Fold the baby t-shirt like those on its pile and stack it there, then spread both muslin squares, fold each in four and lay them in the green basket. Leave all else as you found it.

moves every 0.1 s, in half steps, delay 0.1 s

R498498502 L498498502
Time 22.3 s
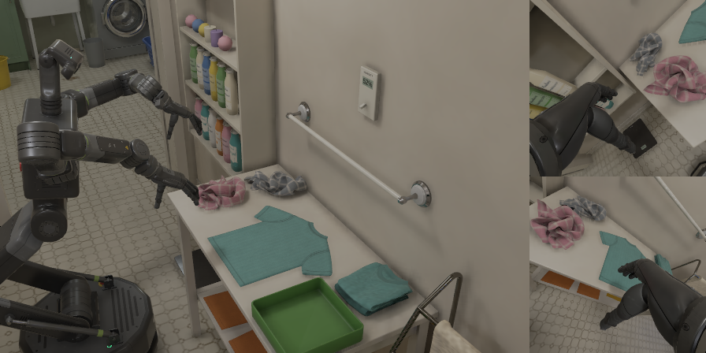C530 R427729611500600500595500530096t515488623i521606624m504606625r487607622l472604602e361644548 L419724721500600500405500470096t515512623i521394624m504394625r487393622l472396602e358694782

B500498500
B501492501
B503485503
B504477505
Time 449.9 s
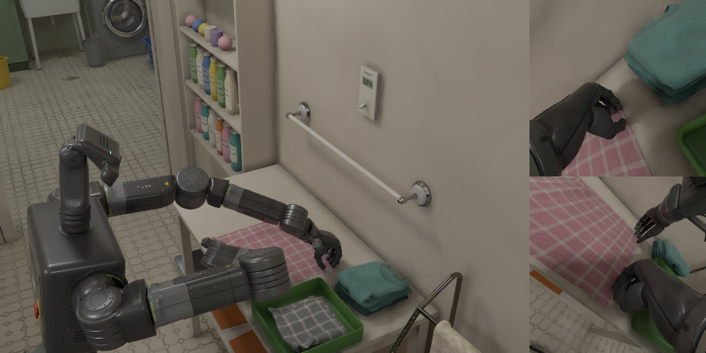C530 R486769550502600501583498556000t517549617i520558622m505560623r487563622l472565609e497685472 L542769580502600501410502457006t516459621i521440623m504436624r487437622l472434609e444699583

R504498503t498487507i501504503m499500503r500495500l500495500 L493498496t501491496i500506498r500503500l500503500
R504498503i500502502m500499502 L493498496t499515507i501496503m500499503r500505500l500504500
Rt500500502i500497501m500496501r500495500l501495500 L493498496t499513507m500499503r500506500l500506500
R502498502t500503501i500496500m500495500r500494500l501494500 L493496496t499508505i500499502m500501502r500506500l501506500
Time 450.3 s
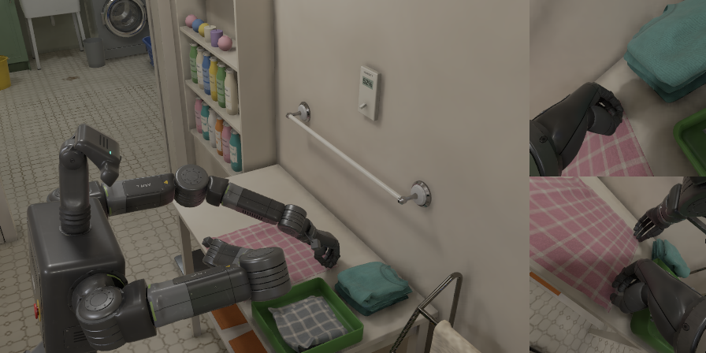C530 R487769551502600501583498556010t515536624i521562625m504560625r487558622l472560609e497685472 L541769579502600501410502458000t516453619i521442623m504441623r487440622l472438609e443698584

R502498502t500504500i500495500m500495500r500494500l500494500 L492498498t499500502i500503501m500504501r500506500l501506500
Rt500505500i500494500m500494500r500494499l500494500 Lt500497500i500505500m500505500r500506499l500506500
Rt500505500i500495500m500495500r500494499l500494500 L496498499t500496500i500506500m500505500r501506499l500506500
R500498500t500506500i500494500m500494500 Lt500495500i500506500m500506500r501505500l500505500
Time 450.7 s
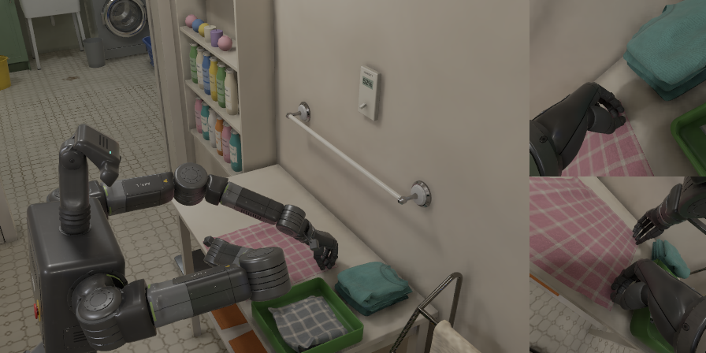C530 R488769552502600501583498556001t515540625i521556626m504554626r487551622l472553610e497685472 L541769579502600501410502457003t515461624i521442626m504444626r487448622l472446610e443697585

Rt500505500i500494500m500494500 Li500506500m500505500
Rt500505499i500493498 Lt500495500i500507499m500506500r500502500
Rt501513496i499491497m501496498 Li500507498m500505499
Rt503527489i498485494m501492496 Lt501488496i499509497m500504498
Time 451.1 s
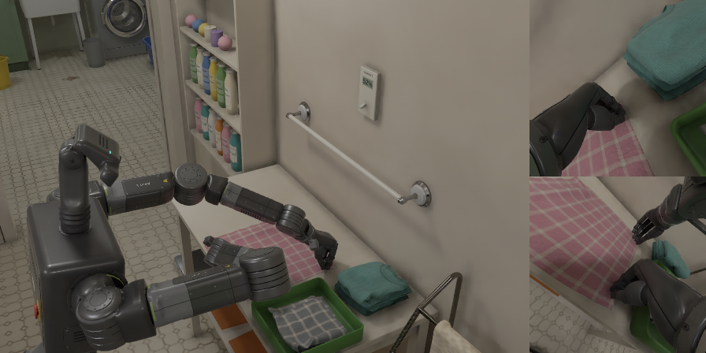C530 R488768552502600502583498556000t514542626i522550625m504548626r487547621l472549609e497685472 L540769579502600501410502457000t515458625i522448626m504451626r488453622l472451610e443697585

Rt505537482i497481491m501490494 Lt503476490i498515494m501506496
Rt505536483 Lt504467483i497520491m501508495
hold
R498498500m503491495 Lt504470485
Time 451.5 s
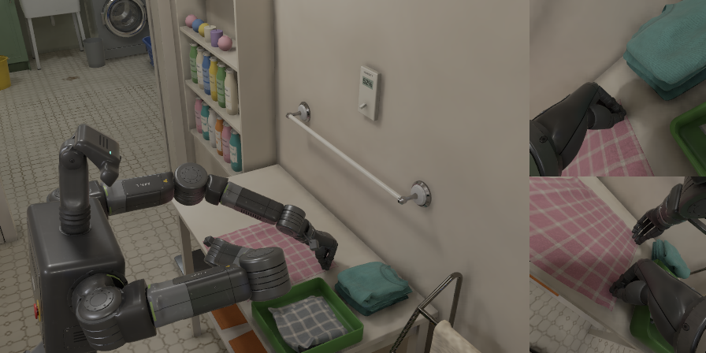C530 R488769552502600501583498556000t513548624i522549625m502547626r487547621l472549609e497685472 L540769579502600501410502458000t514454624i523450626m504452625r488453622l472451610e443697585

Rt506530485
hold
hold
hold
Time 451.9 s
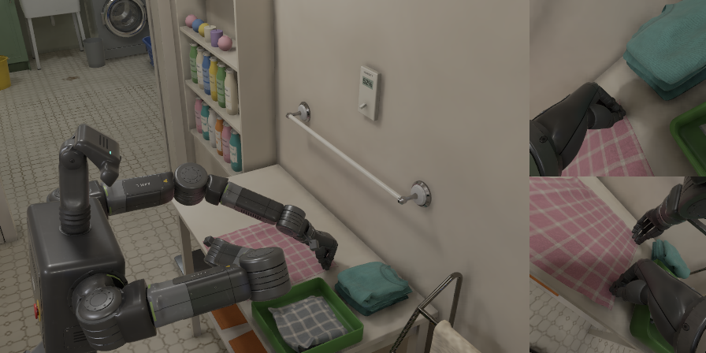C530 R488769552502600501583498556000t515548624i523550626m507548626r487547621l472549609e497685472 L540769579502600501410502458000t514453624i522450626m504452625r488453622l472451610e443697585

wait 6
R500492500 L498492502
R500486500t504530485i496481491 L498486502t505472486i497518492
R498486498t502518492i497490496m498498498r500506501l499505501 L500486502t504484492i498510496m500501498r499494501l499495500
R495492497t500493500i499504499m498510500r499517502l498513501 L502490500t502507499i499494499m500488500r499484501l498487501
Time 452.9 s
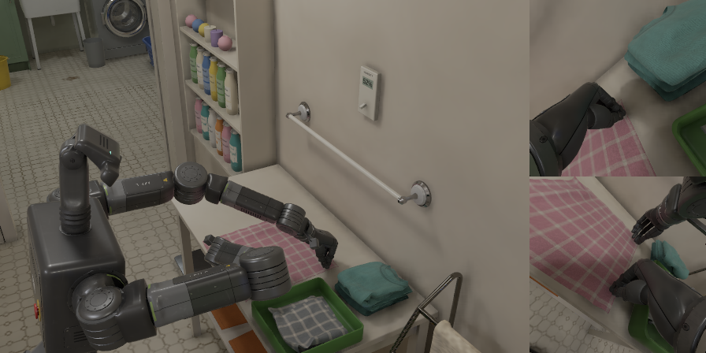C530 R488767552502600502583497556000t515549624i523551626m506549626r487548621l472550610e497684472 L541767579502600501410502457000t514453624i522449626m504451625r487452622l472450610e443697585

R491496496t500477501i499517500m499517500r499519501l499524500 L504496501t502517500i500487499m499478502r499482500l499479500
R491498496t501479501m499518500r501513500l501515500 L504498501t501522501i501483500m499484501r500484499l501483500
R491500496t500480501i499513500m499514500r501508499l501507499 L504498503t500518501i500485501m500489500r501490499l502490499
R491500494r501505499l501503499 L504498503i499493500l501496499
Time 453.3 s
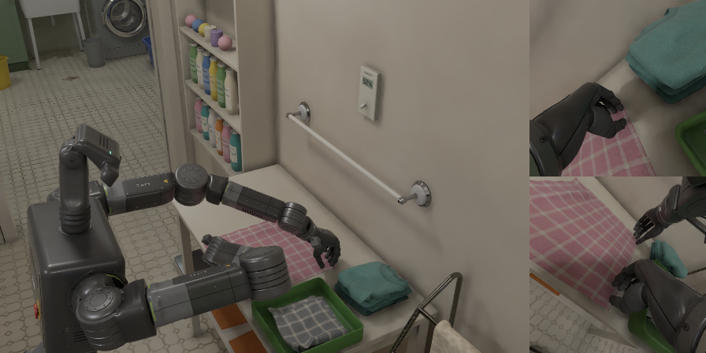C530 R487767551502600502583498556021t515530625i522567626m504566626r487567622l471570610e497684472 L542767580502600501410502457022t515471624i522434626m503433626r487433622l472430610e443697584

R491500494t500495500l501503499 L504498503
R493500496 Ll500499500
L500500500
R496500499
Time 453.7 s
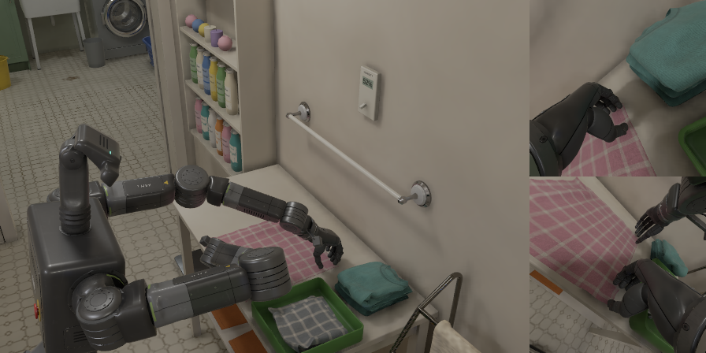C530 R486767550502600502583498556032t515524625i521570626m504571626r488571621l473572609e497684472 L543767580502600501410502457032t515477624i521430625m504429625r488429621l472427609e444698583

R498502500 L498502500
R498506500 L496504499
R498506500 L496506499
R498506500 L498506500
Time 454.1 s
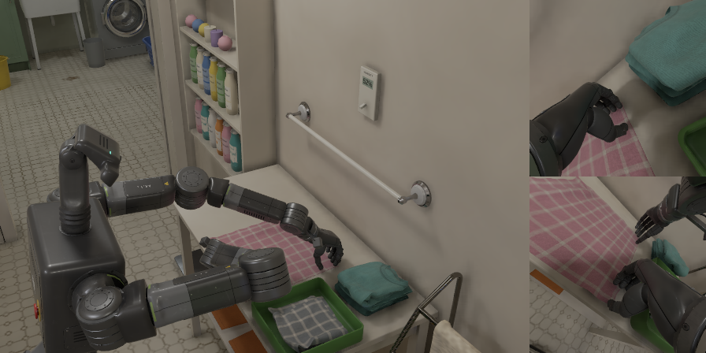C530 R486768550502600502583498556032t515523625i521570626m504571626r488571621l473573609e497685472 L543769580502600501410502457032t515477624i521430625m504429625r488429621l472427609e444699582

L498502500
hold
hold
R498502500498502498500 L498502502500500498500
R498502502499502496500t500502500i500498500m500498500r500498500l500498500e495496513 L496502499501500496500t500498501i500502500m500503500r500502500l500502500
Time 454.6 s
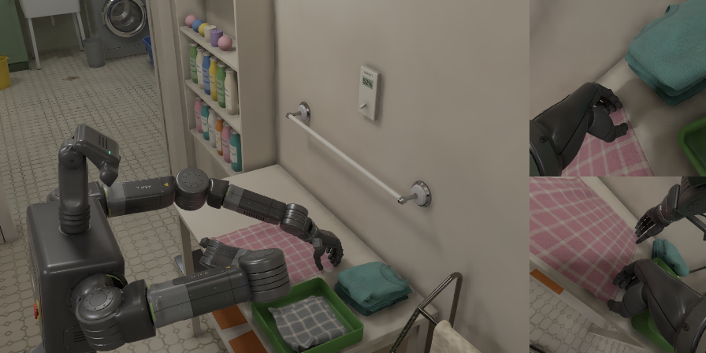C530 R486769550502600502583498556032t515524625i521570626m504571626r488571621l473573609e497686472 L543769580502600501409502458032t515477624i521430625m504429625r488429621l472427609e444700582

R498502502501500496500 Lt501496500m500502500r500506500l500506500
R502502502t501504500i500496500m500497500l500498500 L494502499t501487498i500507499m500504499
Rt501506499i500497499r500494500l500494500 L494504499t502477493i500512497m500507498r500505500l500505500
R504502501t502514497i500493498m500497499r500493500l500493500 L494502499t503474491i499514496m501508498r500504500l500504500
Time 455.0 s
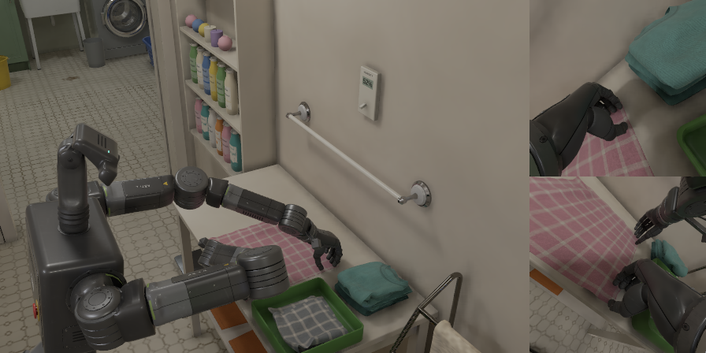C530 R485768551504600501583496556029t514524625i521567626m504568626r488569621l472571609e496685473 L542769580503600501409504458025t515472624i521433625m504432625r488434621l472432609e443699583

R504502501t503522493i499489497m500494498 Lt502481493i499511497m501507498r500504500l500504500
R504500501t503522492i499488497m500494498r500497500l500497500 L495496497t501493497m500505499r500504500l501504500
Rt501513495m500495499r500498500l500498500 Lt498518506i501494502m499497502r500498500l501498500
Rt500505499i500496499r500497500l500497500 Li501492503
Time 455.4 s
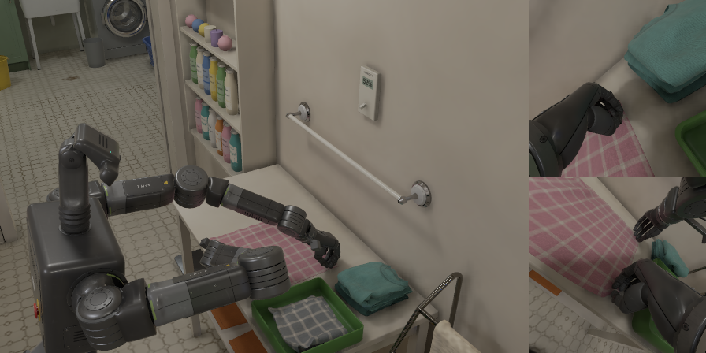C530 R486769551504600501583496556002t516544619i520558623m504563624r488562621l472564609e496685473 L542769580503600501410504458000t516452618i520443623m504441623r488439621l472437609e443699584

R498498500t500501500i500497499 Lt499515505i501494502m500496502l500497500
Rt500498502i500497500m500500501r500497500l500497500 Li500496501
Rt499495502i500499500m500501501 Lt500504501
Rt499494503r500498500l500498500 Lt500504501i500499500
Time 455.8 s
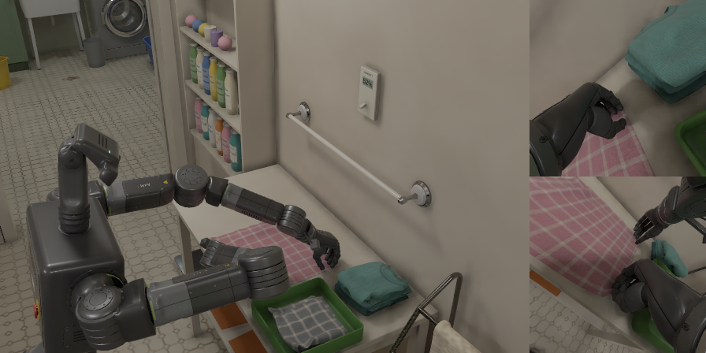C530 R487769551504600502583496556001t516543621i520558624m504560624r488558621l472560609e496685473 L542769580504600501410504458016t515468624i521436625m504437625r488436621l473434609e443698584

Rt500495502r500498500l500498500 Li500501500
Rt500496502i500501501 Lt500504502
Rt500497501 Lt500504502
Rt500497501 Lt500509501i500496500m500495500r500495500l500495500
R500498500t500496501i500501500m500500501r500502500l500502500 L496500499t500514501i500493500m500493500r500493500l500493500
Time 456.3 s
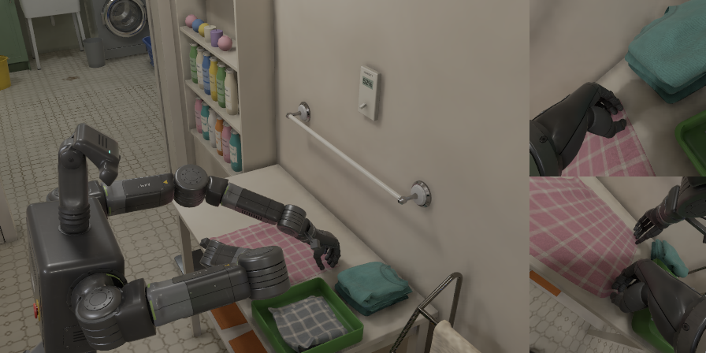C530 R486769551504600502583496556007t515538623i520558625m504561624r488556621l472558609e496685473 L542769580504600501410504458017t515468625i521436625m504437625r488436621l473434609e443698584

R502498502t500497501m500498501r500503500l500504500 L498498500t500514500
R502500502t500501500i500499500m500501500r500499500l501500500 L500498500t500511500
R502500502t501508498i500495499m500499499 L502498500
R502500500t502518494i500491497m500497498l500497500 L504498503500500502500
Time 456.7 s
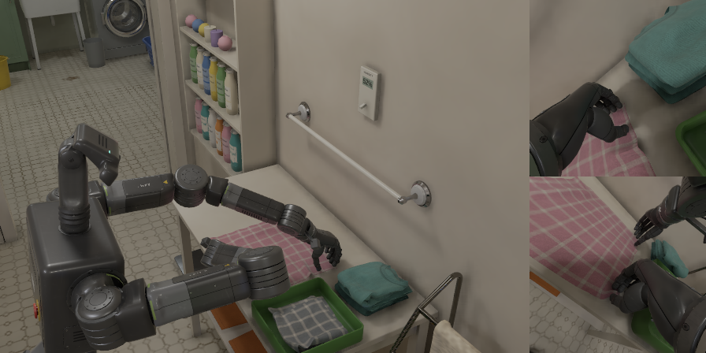C530 R487769551504600502583496556009t515536624i520559625m504560625r488558621l472560609e496685473 L542769580503600501410504458036t515481625i521430625m504430625r488429621l473428609e443698584

R502500500t503525489i500487495m500493497 L504498503499500506500t501501500
R502498502t503523489i499487495r500499500 Lt500498500
R502498502m501495498l500499500 L498500500t500495500
Ri499485494r500498500l500498500 Lt500494500
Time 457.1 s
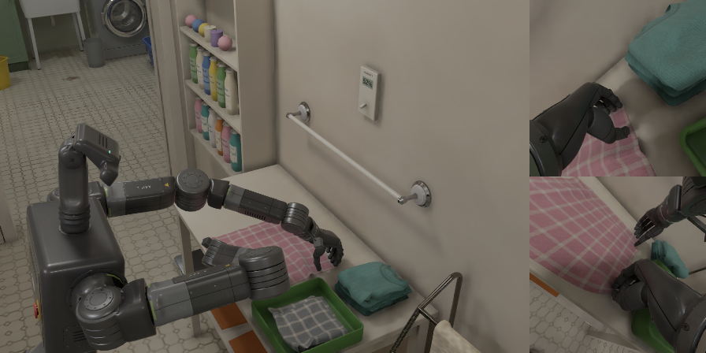C530 R488769552504600502583496556000t515545621i521556625m504556623r488555621l472557609e496685474 L543769580501600501409501458039t515483625i521430625m504430625r488429621l473427609e444700581

Rt504520490 L498502500t500497500
Rm500496500 Lt500494499i500503500m500502500r500505500l500505500
L498504500t501491498i500505499m500503499r500507500l500507500
Rt504520490i498484494m500496499r500499500l500499500 Lt501493498
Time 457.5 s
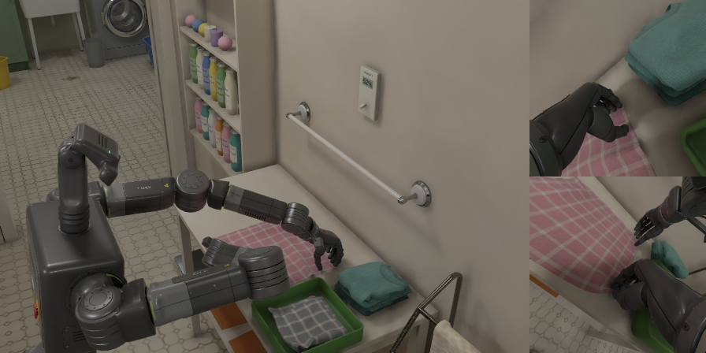C530 R488769552504600502583496556000t515547621i522557625m504555623r488553621l472555609e496685474 L543769580501600501409501457032t515478624i521431625m504431625r488432622l472430609e444700580

Lt500497500m500502500r500504500l500503500
Ri498483493m500496498r500499500l500499500 Lt500501500
Rt504521489r500499500l500499500 Lt500502501i500500501l500501500
Lr500501500l500502500
Lt500500501i500501500m500501500
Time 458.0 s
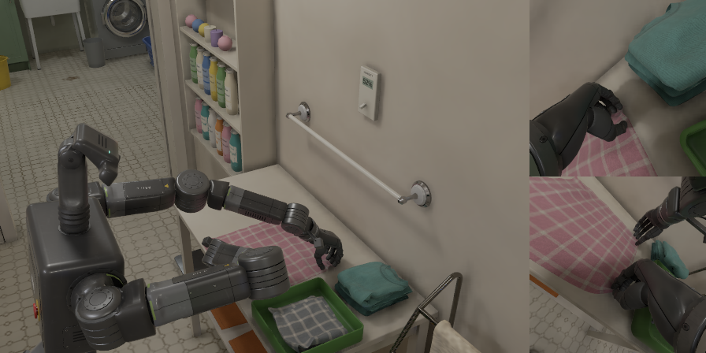C530 R488769552504600502583496556000t514547621i521557625m504554623r488552621l472554609e496685474 L543769580501600501409501457024t515473624i521435625m504433625r488438622l472435609e444701580

L494502499t500494499i500504499m500503499r500502500l500502500
L492502498t501489497i500506498m500504499
L492502498t501483495i500509498m500506499r500502500l500501500
L494500499t502482494i499509498m500506499l500501500
Lt502483493i499510497m500506498r500502500l500502500
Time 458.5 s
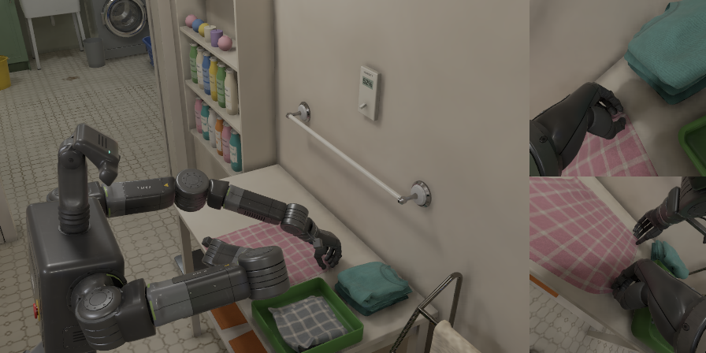C530 R488769552504600502583496556000t514547621i521557625m504554623r488552621l472554609e496685474 L542769580501600501409501458008t516462621i521441623m504438624r488440622l472437609e444700581

L495498497t502486494i499510497m500506499r500503500l500503500
L492498498t502486494i500511496r500503500l500503500
Lt502485494i500513496m500504499r500503500l500503500
L494500499t502484493i500514495m500505499r500503500l500503500
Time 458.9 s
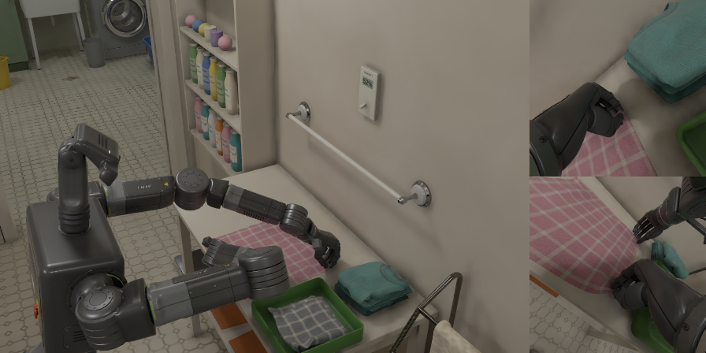C530 R488769552504600502583496556000t514547621i521557625m504554623r488552621l472554609e496685474 L542769580501600501409501458000t516456620i520443624m504444623r488443622l472440609e444699582

L495500497t502483493i499515495r500503500l500503500
L493500496t502483492m501505498r500503500l500503500
Lt502482492i498517494m501505498r500503500l500503500
hold
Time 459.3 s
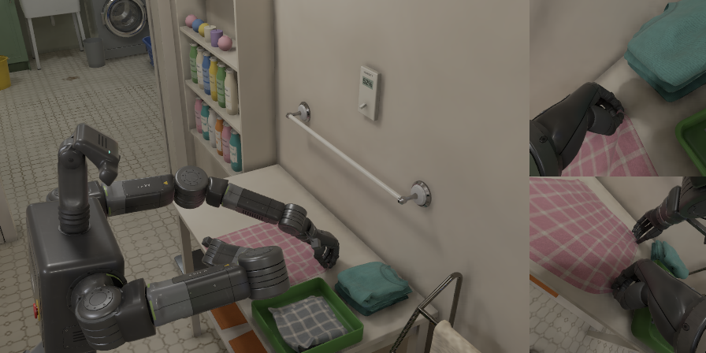C530 R488769552504600502583496556000t514547621i521557625m504554623r488552621l472554609e496685474 L541769580501600501409501458000t516455620i521442625m504446623r488446622l472444609e443699583

L496502497m500506498l501502500
Lt503481491i500518493r500502500
Lt503480490m500506497l500502500
Li500519493m501507497
Lr500501500
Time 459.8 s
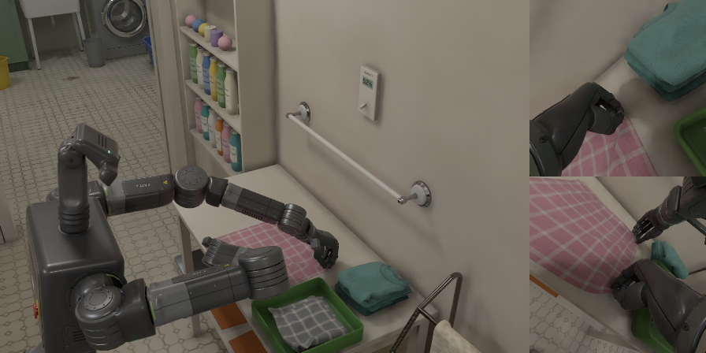C530 R488769552504600502583496556000t514547621i521557625m504554623r488552621l472554609e496685474 L541769580501600501410501457000t516456621i522443626m504448624r488450622l472448610e443699584

Lt502479490
Lr500501500l500501500
Lt502478489i497519492m500506497
R500492500 L496496499r500501500
R500482500 L495484503
R495466505 L494466509
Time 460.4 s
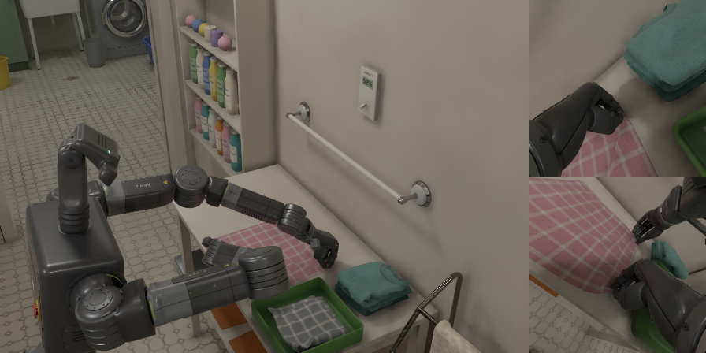C530 R488769552504600502583496556000t514547621i521557625m504554623r488552621l472554609e496685474 L541769579501600501409501458000t514455621i517443626m503448624r488451622l472449610e443698584

R490450510 L491450512
R486440520e489458514 L486438520m501506497
R482434527e485458521 L482432527
R480430539e485464525 L478430536498500500500
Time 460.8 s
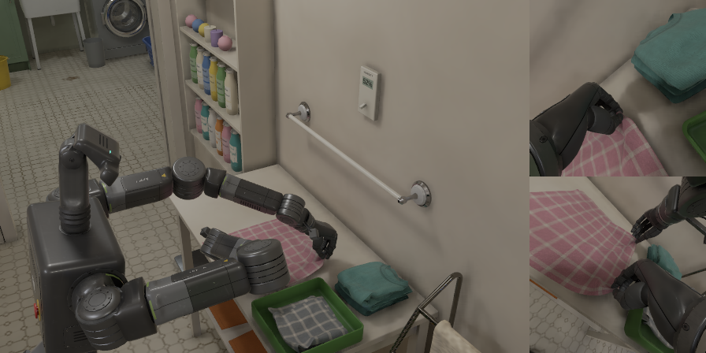C530 R486758555504600502583496556000t514547621i521557625m504554623r488552621l472554609e494677475 L539758583501600501409501458000t514455621i517443626m503448624r488452622l472449610e440691590

R477430544e481470533 L472430545494500499500
R473434550500498500500e478472538 L469434551493502496500
R468438555502494502500e479474534 L468436557491502496500
R465446558505488505500e481482531 L465444560489504496500
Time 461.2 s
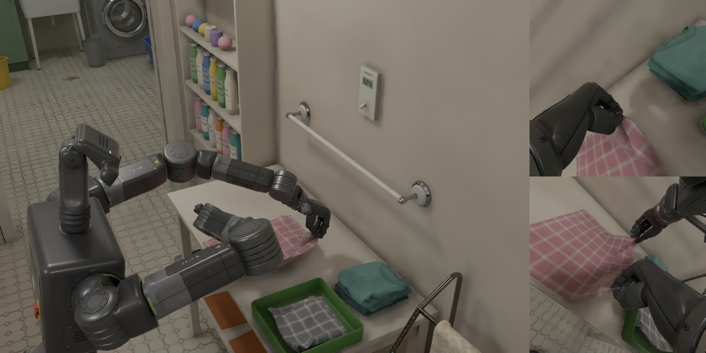C530 R482746563504600502583496556000t514547621i521557625m504554623r488552621l472554609e491672480 L535746591502600498409501458000t514455621i517443626m503448624r488452622l472449610e434685599

R467454559507484506500e484488527 L465454562488504498500
R469466561509482506500 L464466564488502498500
R469474561509482506500 L464474564489502496500e455498542
R465488560509482508500 L462490564489502496500
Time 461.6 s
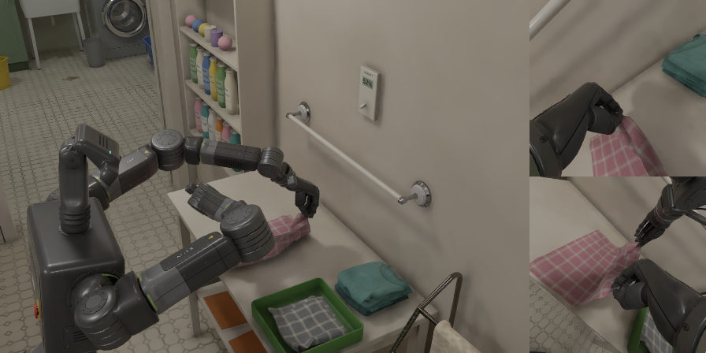C530 R474736578499600506575496566000t514547621i521557625m504554623r488552621l472554609e487670488 L527736606505599489408500460000t514455621i517443626m503448624r488452622l472449610e422682612

R465502560509484508500 L463502562489504496500
R470518557509484508500e497560534 L465518558489502496500
R473528554509484506500e502584529 L470528557491502496500
R473536550509484506500e498594530 L471536553491502496500
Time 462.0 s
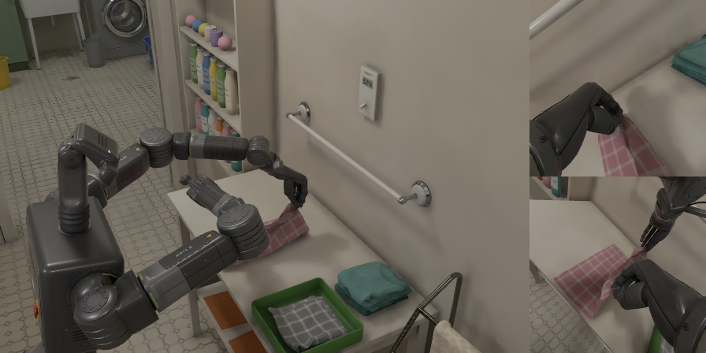C530 R468737589494599510568497573000t514547621i521556625m504554623r488552621l472554609e485675493 L520737617508598481408500461000t514455621i517443626m503448624r488452622l472449610e415685618

R474542548509486506500i499483493e492596527 L471540551491502496500
R472546547507486506500e484594529 L469546549493502496500
R475548544507488506500r500499500e478576528 L472548545493502496500
R477548542507488506500 L475548544493502496500
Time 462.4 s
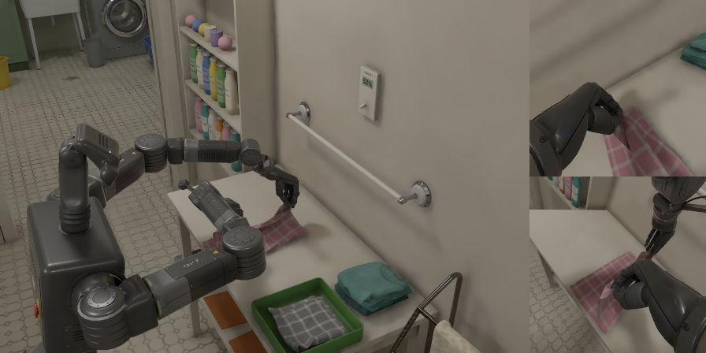C530 R462746600488598514560496580000t514548621i522556625m504555623r488552621l472554609e484694499 L515746628510596475407500463000t514455621i517443626m503448624r488452622l472449610e409692622

R477546540507488504500m501495498l501499500 L475546542492502498500
R484536527505492503500e477542520 L479536530494502499500
R491516512e488528510 L489516512l500501500
L498500500
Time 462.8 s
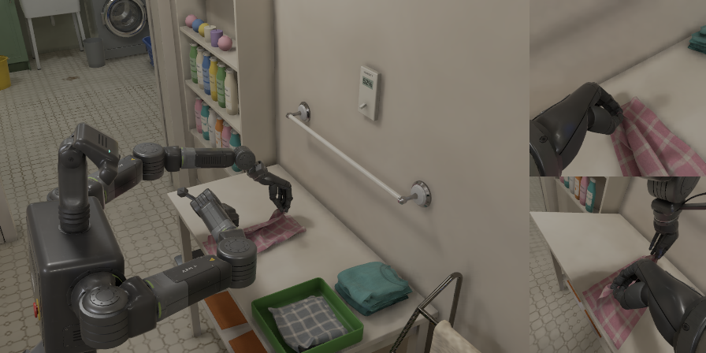C530 R458755609483597517554495584000t514548621i523556625m504555624r488551621l473553609e479704504 L510756637511595470407500464000t514455621i517443626m503448624r488452622l472449610e406700623

hold
hold
hold
hold
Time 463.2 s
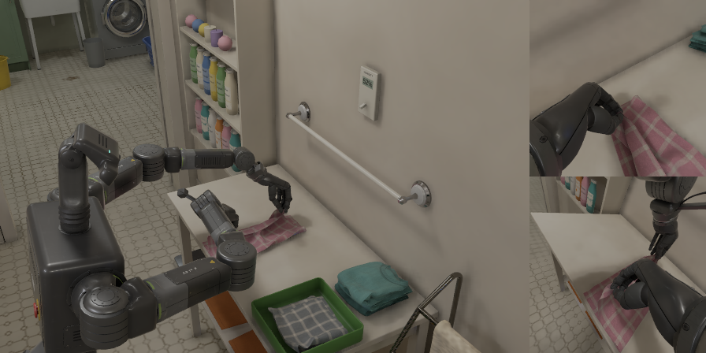C530 R458756609483597517554494584000t514548621i523555625m504555624r488551621l473553609e479706504 L510756637511595469407500464000t514455621i517443626m503448624r488452622l472450610e406700623

L499498496
L499496494
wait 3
R501496494500500498500 L501494494
R508482483497506495500 L509480477496500499500
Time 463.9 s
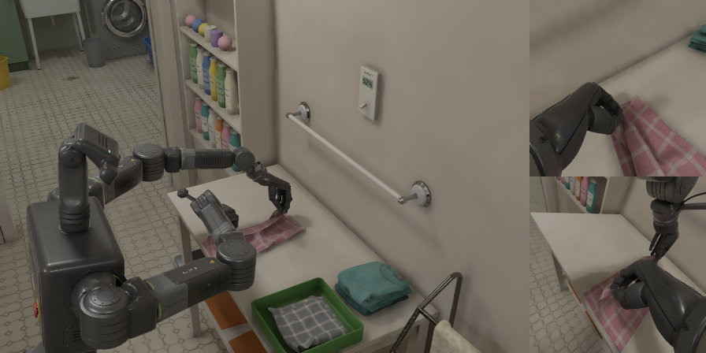C530 R458756609483597517554494584000t514548621i523555625m504555624r488551621l473553609e479706504 L510756637511595470407500464000t514455621i517443626m503448624r488452622l472450610e406700623

R517466467495512493500 L519462457495500497500
R525452450493514492500 L529450439493500496500
R527448438491514492500 L533444427493500496500e520472490
R528446432491514492500 L537444420493502496500e528470485
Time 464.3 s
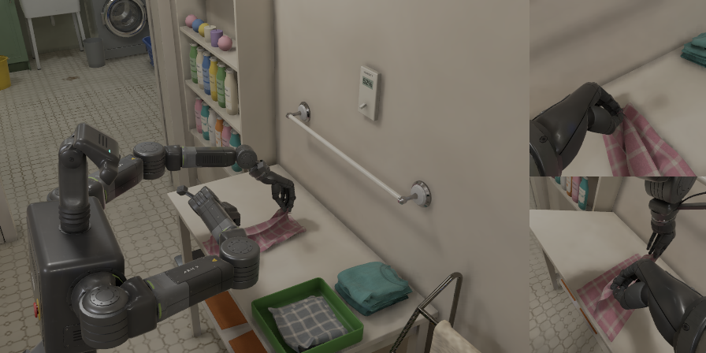C530 R461750603488598515559494581000t514548621i523556625m504555624r488551621l473553609e482702501 L514750630513593466407500464000t514455621i517443626m503448624r488452622l472450610e408698623

R531448431492514490500 L537446418493502496500e528474483
R530458435492514490500 L535456421490502498500e533484480
R524468442491514492500 L531466429490500498500
R520476455 L526476444493500496500
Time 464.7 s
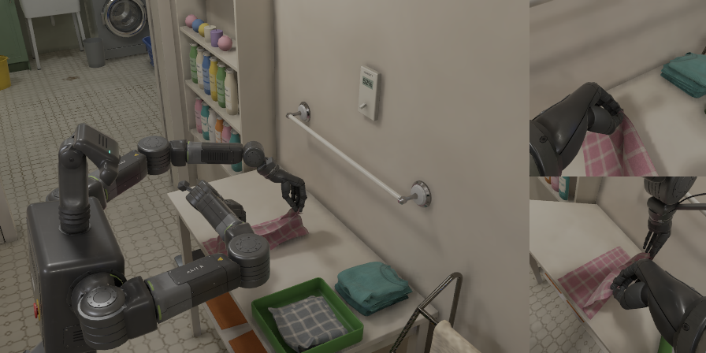C530 R469740588497599510568495574000t515548621i523556625m504555624r488551621l473553609e489692492 L522739611514590460406499465000t514455621i517443626m503448624r488452622l472450610e414691619

R513486466 L516486461493500496500
R506498483i497483493 L506500483
R498508500e497498505 L495512503
R490518516 L488522520
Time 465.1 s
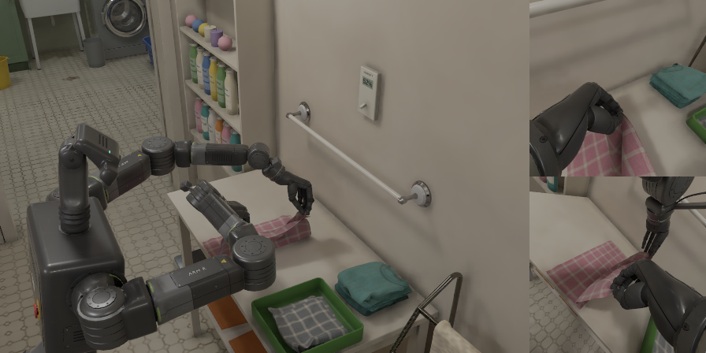C530 R471738583498600509569495572000t515548621i523556625m504555623r488551621l473553609e490692489 L526737605516588456406500465000t514455621i517443626m503448624r488452622l472450610e416692617

R484524529 L481528533
R481534535502496502500 L477538540
R480538539505492505500 L477544544
R482542539507490506500 L477546544
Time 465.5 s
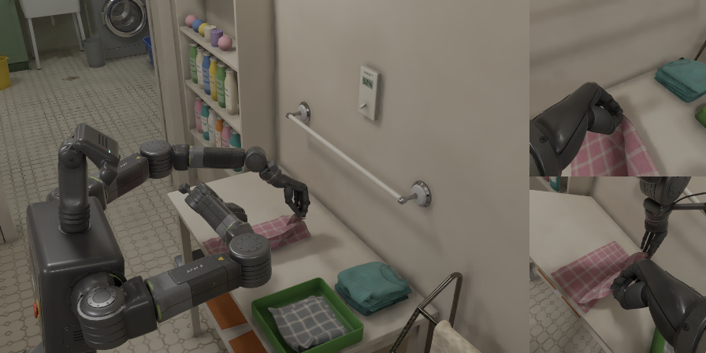C530 R468744589497600509568496573000t514548621i522555625m504554623r488551621l473553609e487696495 L522745613516588456406500465000t514455621i517443626m503448624r488452622l472450610e412698620

R480542539509488506500 L477546544
R480542539507488508500 L475544544
R480538537507488508500 L475540542e491524502
R480534537507490506500 L477534540e494520501
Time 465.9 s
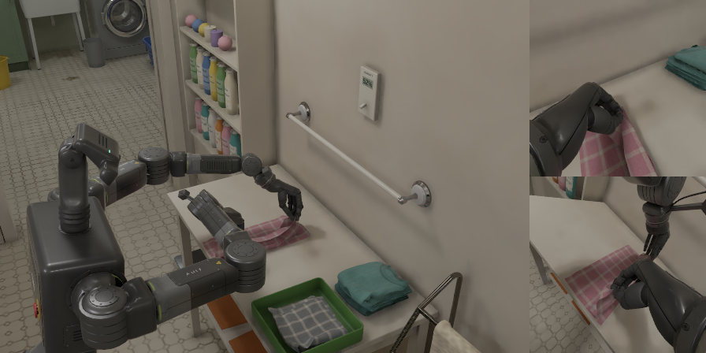C530 R464752597492599512563495578000t514548621i522555625m504554623r488551621l473553609e484702498 L518754621516588456406500465000t514455621i517443626m503448624r488452622l472450610e410703621

R483528533507492506500 L480528539e496520499
R490514520 L485516523e498514498
R497502505502498500500e493512505
hold
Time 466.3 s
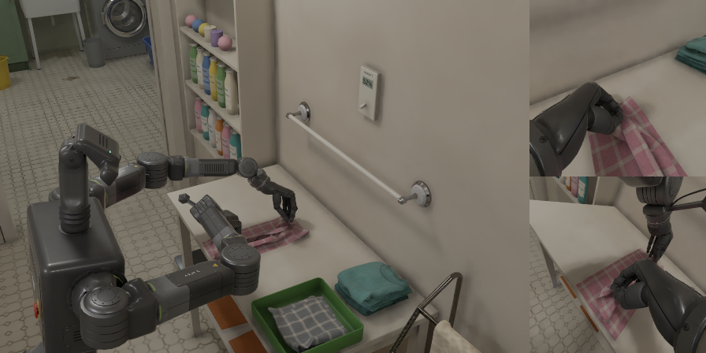C530 R461758604487598515558495581000t514548621i522555625m504554623r488551621l473553609e481707502 L514760629516588456406500465000t514455621i517443626m503448624r488452622l472450610e408706621

hold
hold
hold
hold
hold
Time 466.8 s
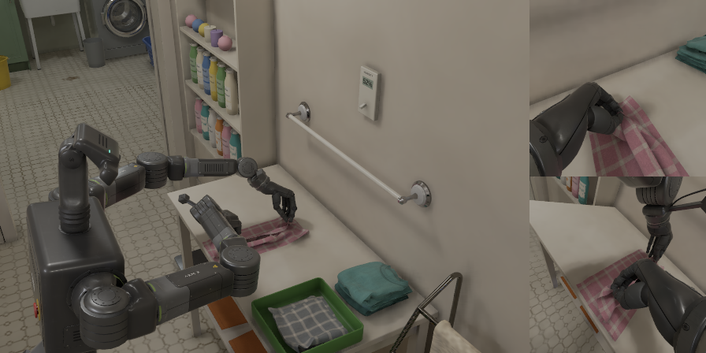C530 R461759604487598515558495581000t514548621i522555625m504554623r488551621l473553609e481708501 L514760629516588456406500465000t514455621i517443626m503448624r488452622l472450610e408706621

R492500507502498502500 L492498509
R488504518502496502500 L485502521
R482508527504494503500 L479504532
R482508529504494503500 L479502534
R482508529503494505500 L481502535
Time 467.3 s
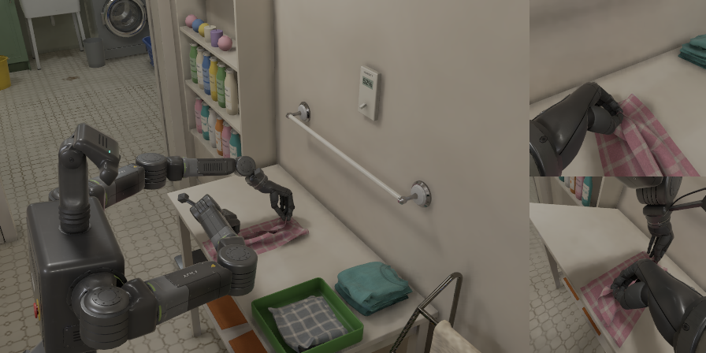C530 R459760608485598516556495583000t514548621i522555625m504554623r488551621l473553609e478709504 L511761633516588456406500465000t514455621i517443626m503448624r488452622l472450610e407707622

R484506527503494505500 L481504533
R485506523503494505500 L482504527
R488506520504496503500 L483504525
R489506516504496503500 L486502520
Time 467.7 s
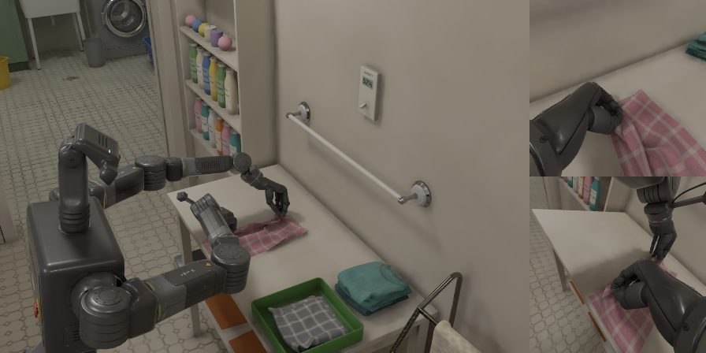C530 R455762614481597517552495585000t514548621i522555625m504554623r488551621l473553609e474711508 L508762640516588456406500465000t514455621i517443626m503448624r488452622l472450610e407709622

R491504512504496503500 L489502514
R494502507504496503500 L494500507
hold
hold
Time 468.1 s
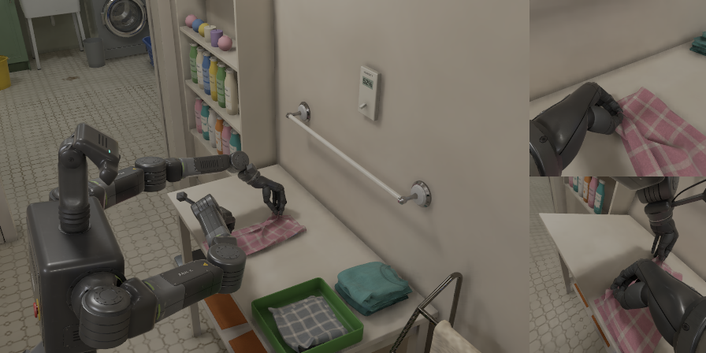C530 R453763617479596518550495586000t514548621i522555625m504554623r488551621l473553609e472713510 L506763644516588456406500465000t514455621i517443626m503448624r488452622l472450610e407709621

hold
hold
L496498497
R499498496
hold
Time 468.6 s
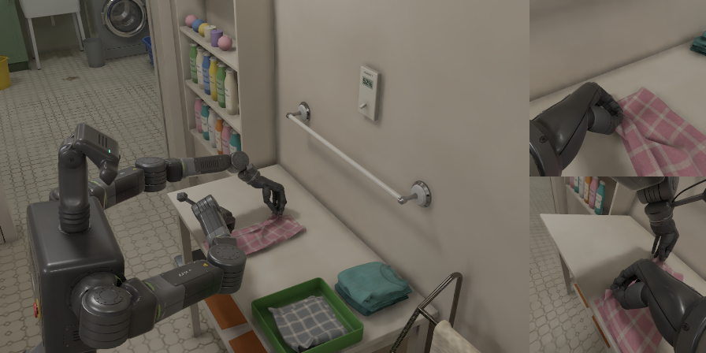C530 R453763617479596518550494587000t514548621i522555625m504554623r488551621l473553609e472713510 L505763644516588456406500465000t514455621i517443626m503448624r488452622l472450610e407709621

R499496496
hold
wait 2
R499486494500498500500 L501484494504506499500
R503474486498496498500e511480496 L507472487509512498500
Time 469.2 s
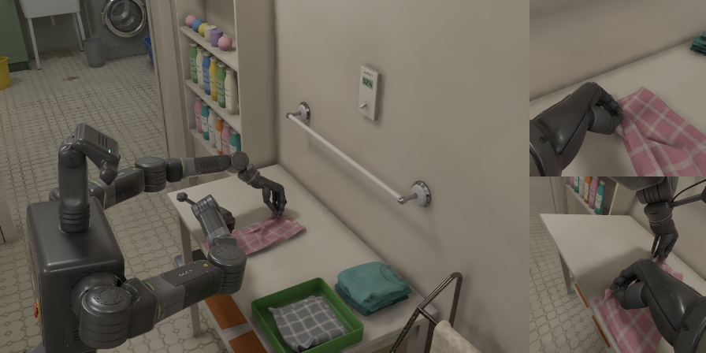C530 R453763617479596518550494587000t514548621i522555625m504554623r488551621l473553609e472713509 L505763644516588456406500466000t514455621i517443626m503448624r488452622l472450610e407710621

R510460471499492496500e526470485 L514460472513518497500
R517452459497488493500 L519452457517522497500
R523448448497488493500 L525444446521526496500
R524448444497486493500 L529444441521528496500e518468493
